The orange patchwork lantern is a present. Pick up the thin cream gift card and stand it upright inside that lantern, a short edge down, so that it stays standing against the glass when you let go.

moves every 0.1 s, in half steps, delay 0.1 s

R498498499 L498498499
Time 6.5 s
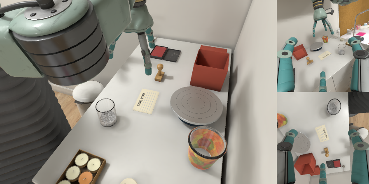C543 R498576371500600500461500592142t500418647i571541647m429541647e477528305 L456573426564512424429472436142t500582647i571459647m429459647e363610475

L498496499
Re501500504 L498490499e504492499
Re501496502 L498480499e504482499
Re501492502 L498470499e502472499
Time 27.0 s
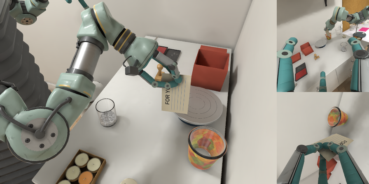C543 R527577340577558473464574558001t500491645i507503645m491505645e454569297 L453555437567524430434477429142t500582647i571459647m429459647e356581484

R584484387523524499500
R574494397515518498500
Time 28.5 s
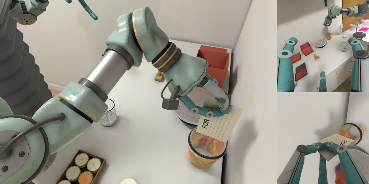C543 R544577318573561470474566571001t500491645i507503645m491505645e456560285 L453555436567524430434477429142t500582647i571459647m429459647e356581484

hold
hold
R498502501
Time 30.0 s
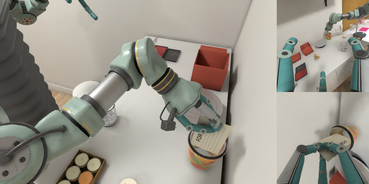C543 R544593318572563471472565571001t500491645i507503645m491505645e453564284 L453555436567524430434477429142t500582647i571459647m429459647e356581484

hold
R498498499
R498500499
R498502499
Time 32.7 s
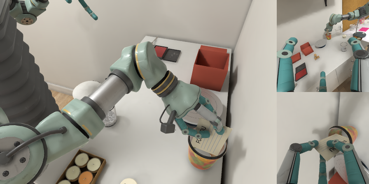C543 R544595318572563471472565571031t500476646i520511646m479512646e452564285 L453555436567524430434477429142t500582647i571459647m429459647e356581484

R495490503i501501500
R488476505
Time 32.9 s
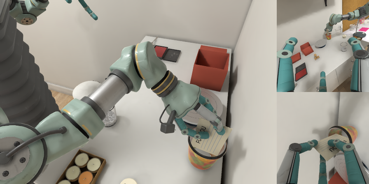C543 R544595318572563471472565571033t500475647i521512647m479512647e452564285 L453555436567524430434477429142t500582647i571459647m429459647e356581484

R476452510
R464426516
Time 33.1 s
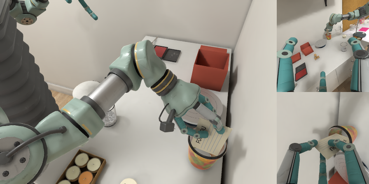C543 R543594318572563471472565571033t500475647i522512646m478512647e452564285 L453555436567524430434477429142t500582647i571459647m429459647e356581484

R450400521
R445386525
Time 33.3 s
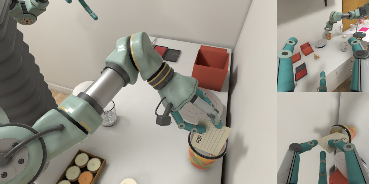C543 R541588319572563471472565571033t500475647i522512646m478512647e452564284 L453555436567524430434477429142t500582647i571459647m429459647e356581484

R449394523
R459416519
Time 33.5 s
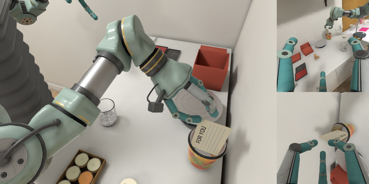C543 R536578322572563471472565571034t500475647i522512646m478512647e454563285 L453555436567524430434477429142t500582647i571459647m429459647e356581484

R474448511
hold
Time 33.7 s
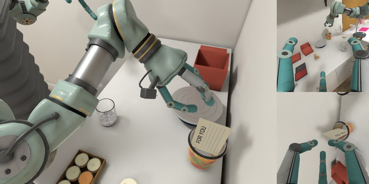C543 R534574323572563471472565571034t500475647i522512646m478512647e454563286 L453555437567524430434477429142t500582647i571459647m429459647e356581484

hold
hold
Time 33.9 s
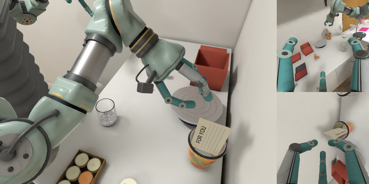C543 R533572323572563471472565571034t500475647i522512646m478512647e454564287 L453555437567524430434477429142t500582647i571459647m429459647e356581484

hold
hold
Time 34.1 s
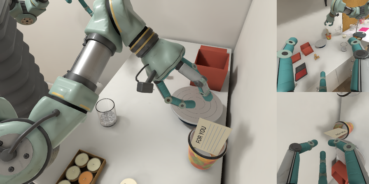C543 R533572323572563471472565571034t500475647i522512646m478512647e454564287 L453555436567524430434477429142t500582647i571459647m429459647e356581484

hold
hold
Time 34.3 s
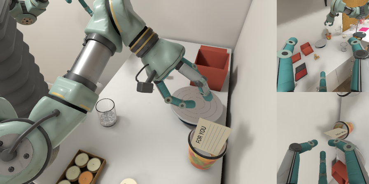C543 R533572323572563471472565571034t500475647i522512646m478512647e454564287 L453555436567524430434477429142t500582647i571459647m429459647e356581484

hold
hold
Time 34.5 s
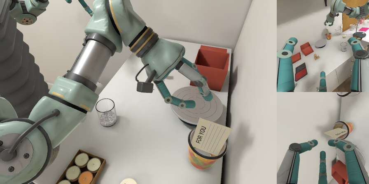C543 R533572323572563471472565571034t500475647i522512646m478512647e454564287 L453555436567524430434477429142t500582647i571459647m429459647e356581484

hold
hold
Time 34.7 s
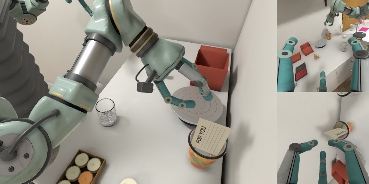C543 R533572323572563471472565571034t500475647i522512646m478512647e455564287 L453555436567524430434477429142t500582647i571459647m429459647e356581484

done
